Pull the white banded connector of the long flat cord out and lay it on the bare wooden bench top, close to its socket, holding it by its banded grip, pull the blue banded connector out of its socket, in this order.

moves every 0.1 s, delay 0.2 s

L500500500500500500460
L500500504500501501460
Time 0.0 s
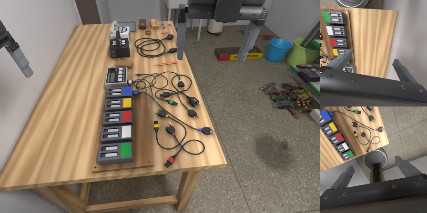C547 R525548330500600500600500494110e564465271 L402568342500600500400500506110e446476297

L499501509500503503460
L497502521500506506460
L495503534500509509460
L495505546499512512461
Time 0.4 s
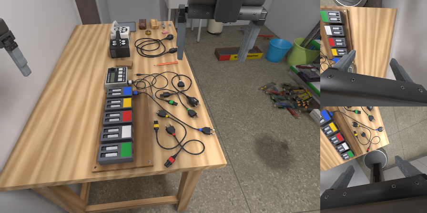C547 R525548330500600500600500494110e564465271 L401569346496600500401496510079e447478299

L497507553499514514500
L502510556500516514500
L507512555500517514500
L514515553500517513500
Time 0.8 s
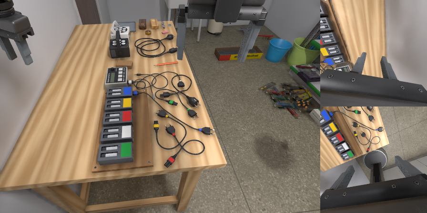C547 R525548330500600500600500494110e564465271 L399571366478598501407479529040e451489310

L519517551500517512500
L524520547499518510500
L528523543499518509500
L533525539499518508500
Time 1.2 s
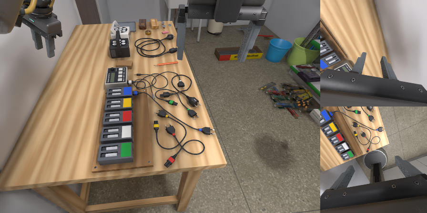C547 R525548330500600500600500494110e564465271 L405577385465593506419466548040e455500318

L536527536499517508500
L539528532499517507500
L541530527499517505500
L542531523499517504500
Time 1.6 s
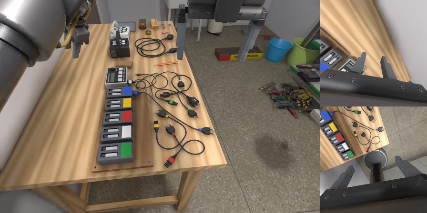C547 R525548330500600500600500494110e564465271 L420589402456589514439459568040e462518325

L543532519499517504500
L544532515499516504500
L546533511498516503500
L547533507498515502500
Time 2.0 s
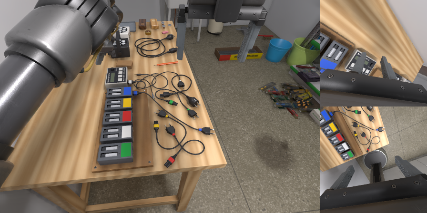C547 R525548330500600500600500494110e564465271 L438602411455587522460458581040e468531327

L548533504499515501500
L545531502499514500500e510533500
L541528500499513500500e502536502
L533524498498511501500
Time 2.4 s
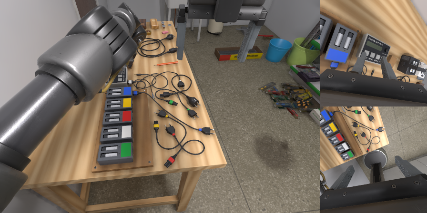C547 R525548330500600500600500494110e564465271 L457615413459586529478459589040e474543327

L522517499499507500500
L511508500499504500500
hold
hold
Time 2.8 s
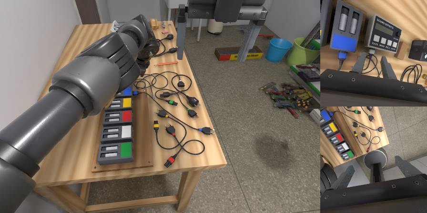C547 R525548330500600500600500494110e564465271 L467623413461586532489461591040e474551327

hold
L498505502501500499500
L496512504
L494520506501500498500
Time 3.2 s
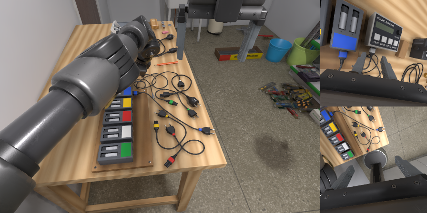C547 R525548330500600500600500494110e564465271 L467623413462587533489461591040e474551327

L492524508501500497500
L492522508
L494517506
L496513504
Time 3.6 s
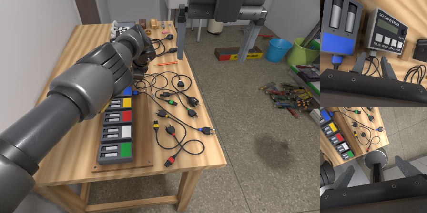C547 R525548330500600500600500494110e564465271 L464631416464587533488460591040e469556329

L497510503
L499507502
hold
hold
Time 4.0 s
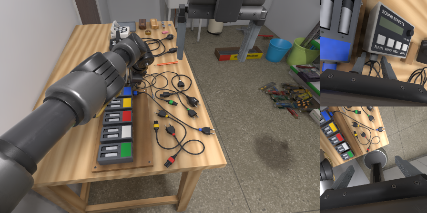C547 R525548330500600500600500494110e564465271 L463636417464587534488460591040e463564330

L500500500501500499460
hold
L500499500500500500500
hold
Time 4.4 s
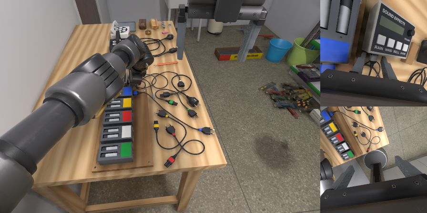C547 R525548330500600500600500494110e564465271 L462636418465587534488459591039e463563330

hold
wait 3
L502500500
L505500501
L509500501
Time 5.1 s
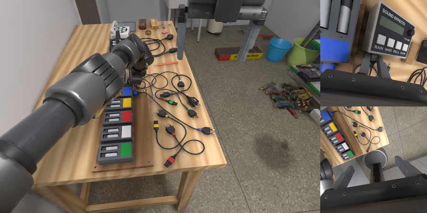C547 R525548330500600500600500494110e564465271 L463636418465587534488460591019e463564330

L512500501
L516500502
L520500502
L521499502
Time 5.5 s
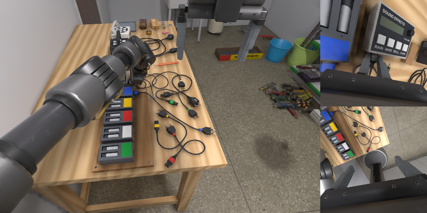C547 R525548330500600500600500494110e564465271 L464636418463587533487460591019e463567330

L518499502
L507500501
L500500500
L497500499
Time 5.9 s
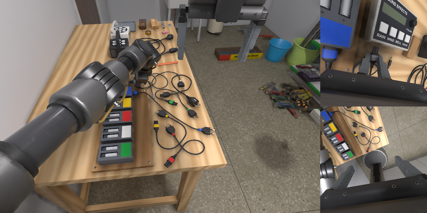C547 R525548330500600500600500493110e563465271 L469636418465587534488460591019e463569329

L497500499
hold
hold
hold
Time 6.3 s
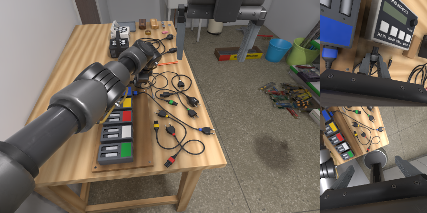C547 R525548330500600500600500494110e564465271 L469636418465587534488460591019e464569329

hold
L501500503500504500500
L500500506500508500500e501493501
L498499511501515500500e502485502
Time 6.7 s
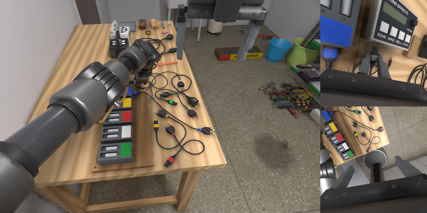C547 R525548330500600500600500494110e564465271 L469636418465587534488460591019e463569329

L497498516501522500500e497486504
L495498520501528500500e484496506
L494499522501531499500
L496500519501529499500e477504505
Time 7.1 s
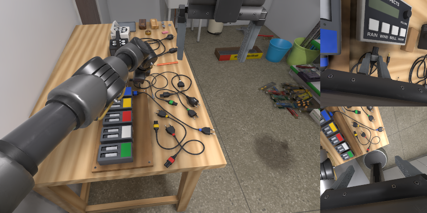C547 R525548330500600500600500494110e563465271 L468636423474587542511459591019e461565331

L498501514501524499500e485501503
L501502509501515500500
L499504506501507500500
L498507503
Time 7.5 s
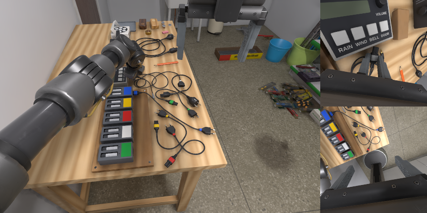C547 R525548330500600500600500494110e564465271 L467636430492586550543458580020e454567332

L497507501500500500510e502503499
L499504500e504499499
Le503498500
hold
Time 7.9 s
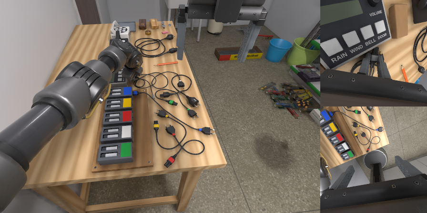C547 R525548330500600500600500494110e564465271 L466639431494586550545458579019e453570331

hold
hold
hold
hold
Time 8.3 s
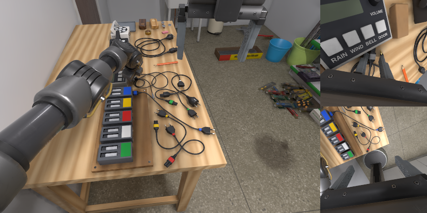C547 R525548330500600500600500494110e564465271 L466638431493586550545458579029e453569332

hold
L501494500
L501488500500500500511e502487502
L503479495499498500500e502482502
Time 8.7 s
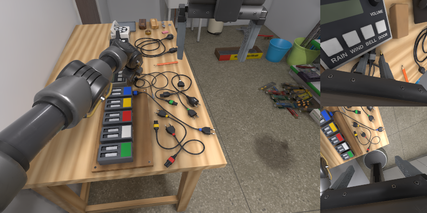C547 R525548330500600500600500494110e564465271 L466638431493586550545458579029e454568332

L503476488498495501500e509476500
L505477473494487502500e528468497
L508480458490478503500e543466491
L511482448488473504500e546469487
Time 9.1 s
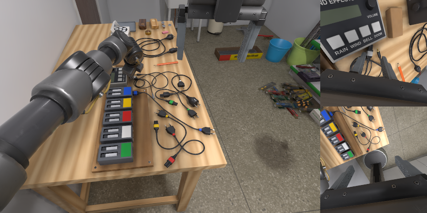C547 R525548330500600500600500494110e564465271 L467631428490587548542460581040e459559332

L513484444487471505500e536473487
L512486446487473504500e520480492
L510488453488477504500e507486496
L507492465491483503500e500493499
